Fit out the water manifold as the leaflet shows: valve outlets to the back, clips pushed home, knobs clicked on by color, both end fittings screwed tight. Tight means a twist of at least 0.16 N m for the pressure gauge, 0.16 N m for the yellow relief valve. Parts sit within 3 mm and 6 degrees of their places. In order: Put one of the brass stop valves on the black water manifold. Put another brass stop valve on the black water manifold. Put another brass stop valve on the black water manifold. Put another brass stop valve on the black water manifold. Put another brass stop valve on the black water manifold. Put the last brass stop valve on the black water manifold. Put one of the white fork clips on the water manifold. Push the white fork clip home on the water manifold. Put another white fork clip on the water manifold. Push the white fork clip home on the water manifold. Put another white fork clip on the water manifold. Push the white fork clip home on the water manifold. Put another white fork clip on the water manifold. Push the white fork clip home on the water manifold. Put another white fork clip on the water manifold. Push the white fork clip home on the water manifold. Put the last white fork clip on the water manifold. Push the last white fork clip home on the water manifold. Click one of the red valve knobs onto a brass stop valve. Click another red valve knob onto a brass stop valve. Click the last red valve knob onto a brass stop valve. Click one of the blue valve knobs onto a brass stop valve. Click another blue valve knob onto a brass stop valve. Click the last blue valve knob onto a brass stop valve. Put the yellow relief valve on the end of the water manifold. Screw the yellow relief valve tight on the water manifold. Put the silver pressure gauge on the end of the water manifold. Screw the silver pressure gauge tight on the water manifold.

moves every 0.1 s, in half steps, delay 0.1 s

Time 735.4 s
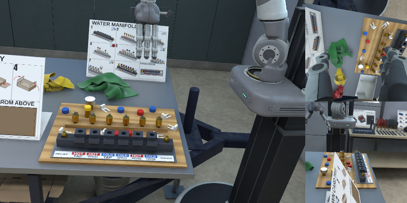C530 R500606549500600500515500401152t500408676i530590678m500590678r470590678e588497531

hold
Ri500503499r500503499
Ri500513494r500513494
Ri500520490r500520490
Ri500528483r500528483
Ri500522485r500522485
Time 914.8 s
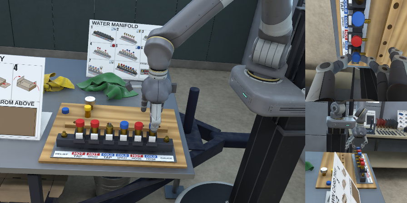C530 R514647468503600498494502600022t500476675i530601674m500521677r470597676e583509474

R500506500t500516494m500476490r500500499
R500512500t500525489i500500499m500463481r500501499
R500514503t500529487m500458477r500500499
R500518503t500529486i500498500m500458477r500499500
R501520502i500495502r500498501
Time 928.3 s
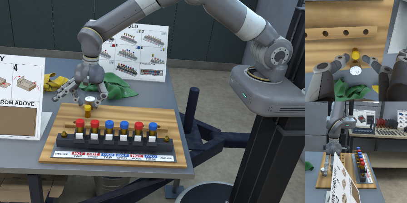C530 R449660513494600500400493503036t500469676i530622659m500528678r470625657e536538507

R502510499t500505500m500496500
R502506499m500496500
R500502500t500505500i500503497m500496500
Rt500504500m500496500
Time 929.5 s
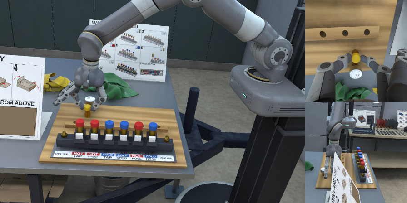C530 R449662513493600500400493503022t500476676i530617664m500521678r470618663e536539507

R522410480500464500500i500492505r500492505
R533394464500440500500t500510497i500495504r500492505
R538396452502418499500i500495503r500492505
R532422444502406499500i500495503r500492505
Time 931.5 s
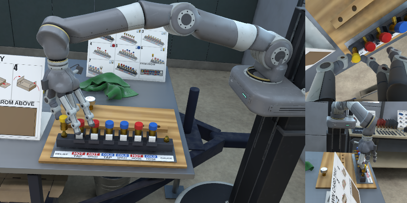C530 R438645464505600496584494446022t500476676i530596676m500521678r470594676e527563498

hold
hold
R498500501500500500500
R498504501
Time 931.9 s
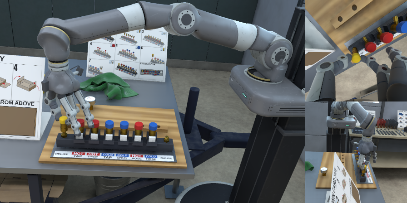C530 R438646464505600496584494446022t500476676i530594676m500521678r470594676e527563498

R498510501
R498510501
R500510500
R500510500
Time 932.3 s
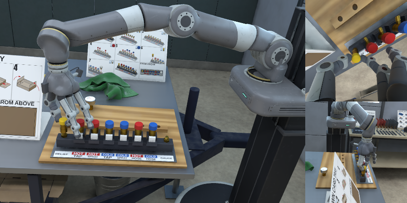C530 R437647464505600496584494446022t500476676i530594676m500521678r470594676e527565498

R501508502
R500504500
hold
R500500500
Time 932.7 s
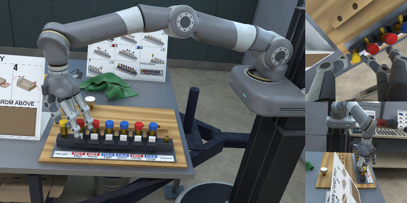C530 R437649464505600496584494446022t500476676i530594676m500521678r470594676e527565498

hold
hold
R500500500502540499500e505496483
R500500500502580499500e513480472
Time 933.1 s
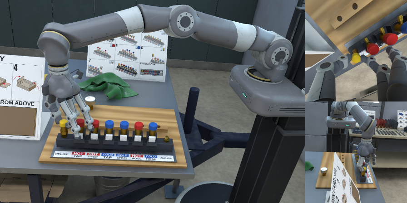C530 R437649464505600496584494446022t500476676i530594676m500521678r470594676e527565498

R500498500500592500500
R500498500498594501500
R500498500500594500500
R499498498500594500500
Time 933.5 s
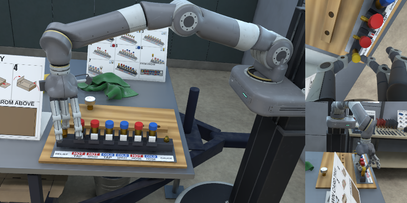C530 R437649464502600494532494406022t500476676i530594676m500521678r470594676e529560495

R499498498501594502500e514478479
R500498500501594502500
R499498498500594500500
R499500498500578500500t500506498m500492498
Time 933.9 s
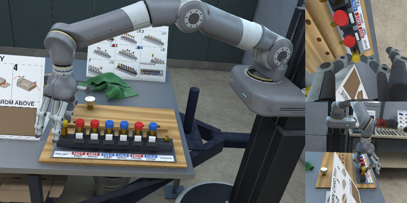C530 R437649464498600495462494408022t500476676i530594676m500521678r470594676e532555491

R499500498500542500500t500501500m500499500
R499500498500498500500t500499500m500502500
R497500500500448500500t500498500m500503500
R498500501500414500500t500498500m500504500
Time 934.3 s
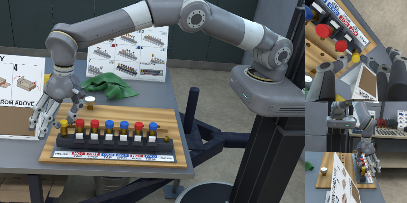C530 R437649464496600496433494426025t500474676i530594676m500522678r470594676e533554489

R498502501500404500500t500499499m500503500
R500502500500404500500t500499499i500504498r500504498
R500500500499406498500i500507497r500507497
R500500500499406498500i500514493r500515492
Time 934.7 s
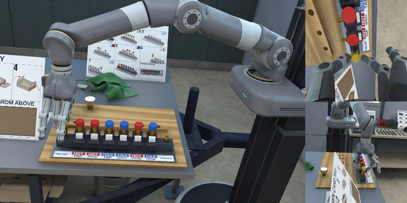C530 R437649464499600494496494400030t500472676i530595676m500525678r470595676e530557493

R501502502500406500500i500515492r500518490
R502502499500406500500i500516490m500501500r500518489e490528510
R502500499500408500500t500502500i500518487m500498500r500517488e487532518
R500500503500436500500t500504500m500496500
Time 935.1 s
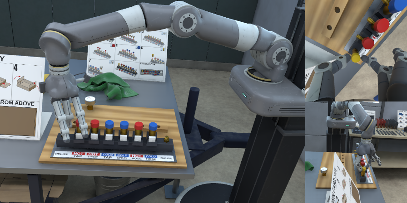C530 R437649464504600495564494423031t500472676i530612667m500526678r470614666e528563495

R498498501500472500500t500504500
R502498499502492499500t500504500m500496500
R502500499502500499500t500504500m500501500
R500502500500532500500t500503499i500499500m500496499
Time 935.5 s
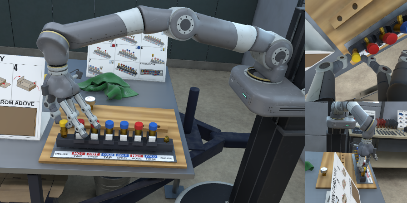C530 R437649464505600497584494446025t500474676i530625657m500523678r470624657e527567497

R500502500500572500500t500506498i500496503m500490497r500497503e511474488
R501500502500592500500t500509497i500493506m500484495r500492507e514468479
R500498500500596500500i500492506m500486495r500491508
R500500500500594500500t500510497i500492506m500486495r500491507
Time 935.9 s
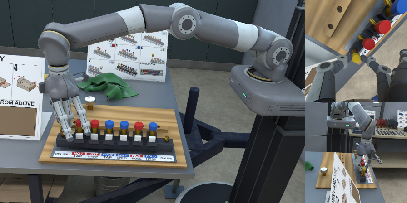C530 R437649464504600495552494415022t500476676i530621660m500521678r470622660e528563494

R500498500501594502500i500492506r500491506
R500498500501594502500i500492505r500493505
R499498498498594501500i500492505r500492505
R499500498498594501500i500492505r500492505
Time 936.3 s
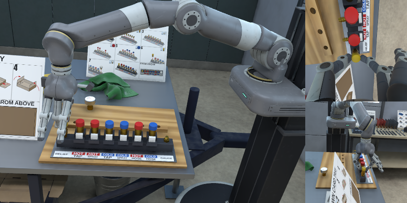C530 R437649464499600495482495402022t500476676i530611667m500521678r470610668e531557492

R499498498500582500500t500506498i500497502m500491497r500497502
R499498498500550500500t500501499i500502499m500498499r500503498
R499500498500508500500t500499500i500505497m500501500r500506497
R500500500500454500500t500498500m500503500
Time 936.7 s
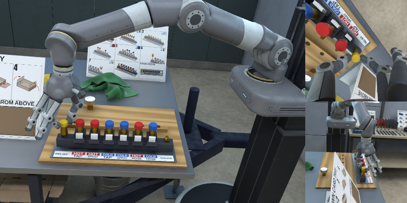C530 R437649464496600496431494428023t500474676i530605671m500521678r470606671e533555489

R500500500500416500500t500498500m500504500
R498500501500404500500
R500500500500404500500
R500500500500406500500
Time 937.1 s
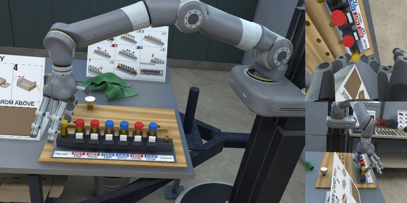C530 R437649464499600494476494403029t500472676i530609669m500524678r470610669e531557492

R500500500500406500500i500507495m500501500r500507495
R500500503499406498500i500510493r500508494
R500502500499406498500i500510493r500508494
R502502499500408500500t500502500i500510492m500499500r500509492e487530518
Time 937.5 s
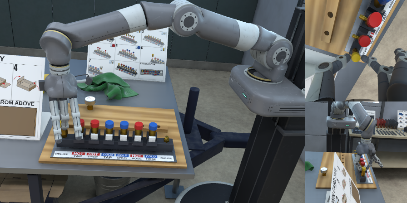C530 R437649464503600495547494412031t500472676i530615665m500525678r470615665e528562495

R500500500500434500500t500506500m500496500r500508493
R500498503500468500500
R502500499500488500500t500499500m500496500
R500500497500498500500t500502499i500501499m500497499r500502498
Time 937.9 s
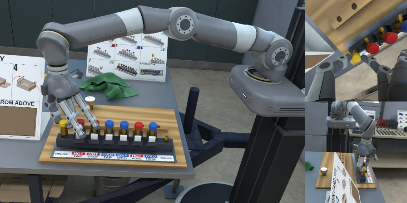C530 R437649464505600497583494445025t500475676i530623658m500524678r470622659e527566497

R502500499500530500500t500506497i500498502m500492497r500498501
R500502500500570500500t500511496i500493505m500487495r500494505e510476484
R501500502500590500500i500491508r500492506
R500498500500594500500t500510497i500491507r500493505
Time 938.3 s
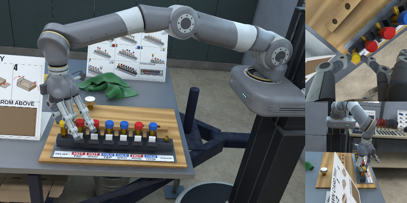C530 R437650464504600495568494427023t500475675i530620661m500521677r470618663e527564496

R500498500500596500500i500494504r500495503
R500498500500596500500i500495503r500499501e515472483
R502498499500594500500i500494504
R502498499500594500500i500493504r500503498
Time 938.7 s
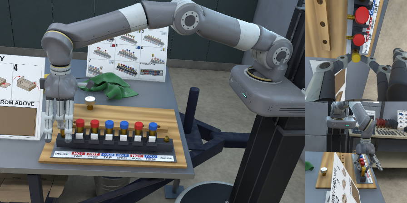C530 R437650464501600494502494400022t500476675i530610669m500521677r470605672e530558493

R500498500500594500500
R499498498500584500500
R499498498501548502500i500496502
Ri500496502
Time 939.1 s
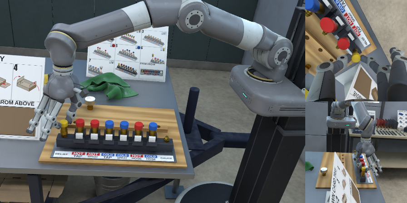C530 R437650464497600495437494422022t500476676i530603673m500521677r470606672e532555489

hold
R499498498500500500500i500496502
hold
hold
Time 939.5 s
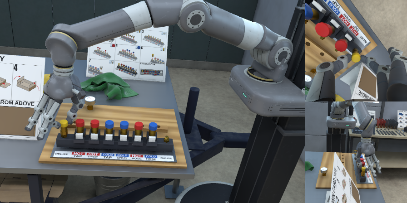C530 R437650464496600496432495427022t500475676i530599675m500521677r470606672e533555488

R499498498498502501500t500507498m500492498r500502499
R499498498498498501500t500502499i500501500m500498499r500501500
R499498498500462500500t500499500m500501500
R499500498500422500500t500498500m500502500
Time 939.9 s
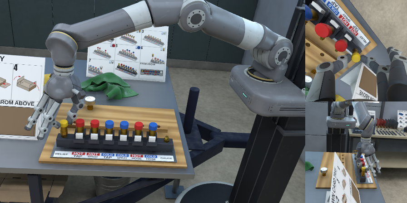C530 R437650464496600496432494427023t500475676i530597676m500521677r470607671e533554489

R500500500500404500500t500498500m500502500
R498500501500402500500m500502500
R500500500500404500500
R500500500500406500500
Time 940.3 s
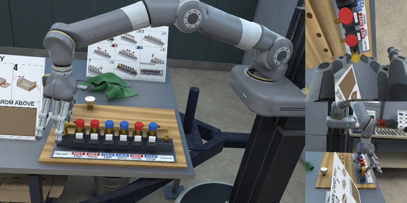C530 R437649464499600494490494401028t500472676i530598675m500523677r470605672e530557492

R500500500500406500500i500509495m500501500r500507496
R500500500502406499500
R500502500502406499500i500515490m500501501r500509494e485538517
R500500500499426498500t500505500i500520485m500497501r500516487
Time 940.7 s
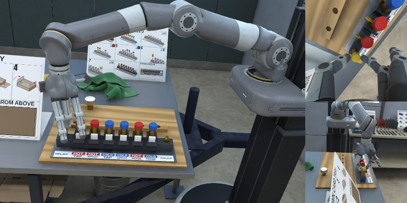C530 R437649464503600495559494420029t500472676i530605672m500524677r470609669e528563494

R498500504499462498500t500501500
R500500500500486500500m500495500r500509492
Rt500502500m500497499r500503497
R500500500500522500500t500506498i500499501m500492497r500497502
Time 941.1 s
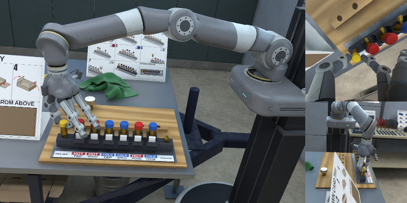C530 R437649464506600497584494446026t500474676i530624658m500523678r470624658e527567496

R501500502500562500500t500509497i500494505m500487495r500493506e508478491
R501500502500588500500t500509497i500491508m500486495r500492506e513468482
R500498500500594500500t500509497i500491507m500486495r500492506
R500498500500594500500i500492506r500492506
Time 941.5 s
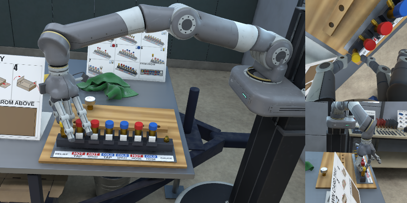C530 R437650464504600495557494418022t500475675i530619662m500521678r470618662e528563494

R500498500500594500500i500492506r500492505
R500498500501594502500i500492505r500492505
R500498500501594502500i500493504r500492505
R500498500500594500500i500497502r500492504
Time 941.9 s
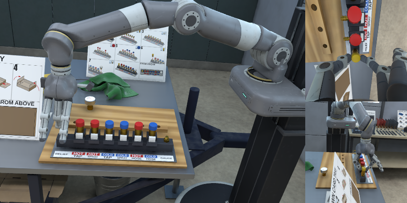C530 R437650464500600494488494401022t500475675i530610669m500521678r470609668e530558492

R500498500500590500500t500508498i500497502m500489497r500495503
R500498500500560500500t500503499i500500501m500496499r500501499
R500498500498522501500t500499500i500501499m500501500r500505497
R500500500498470501500t500498500m500502500
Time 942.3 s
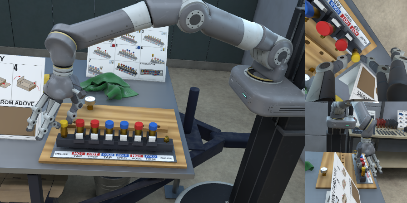C530 R437650464496600496433495426023t500475676i530605672m500521678r470602672e532555489

R502500499500426500500t500498500m500503500
R500500500500406500500
R500500500500404500500
R498500501500406500500
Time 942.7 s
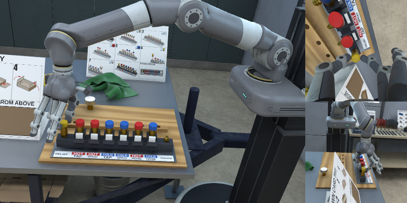C530 R437650464498600494471494405028t500472676i530607670m500523678r470607669e531556492

R500500500500406500500i500505497m500502500r500506497
R500502500502406499500i500509493r500508495
R500500500500406500500i500512491r500510494
R502502499500406500500i500511491m500501500r500510493e485530517
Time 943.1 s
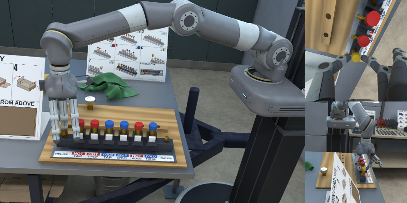C530 R437649464503600495542494409030t500472676i530611668m500525678r470611667e529561495

R500500500500422500500t500505500i500510492m500495500r500510492
R500500503500458500500
R500500500500486500500t500505500m500495500
R500500500500496500500t500501499m500498499
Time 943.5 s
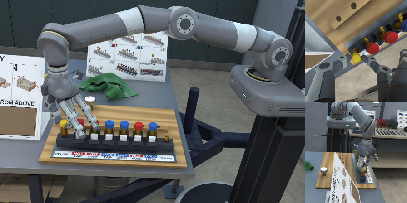C530 R437650464505600496583494445025t500475676i530623658m500523678r470623658e527566497

R500500500500518500500t500505498i500498502m500493497r500498502
R502502499502556499500t500508497i500493506m500487495r500494505e508486491
R500500500500584500500t500510497m500485495r500492506e512474480
R500498500500594500500i500492506r500492506
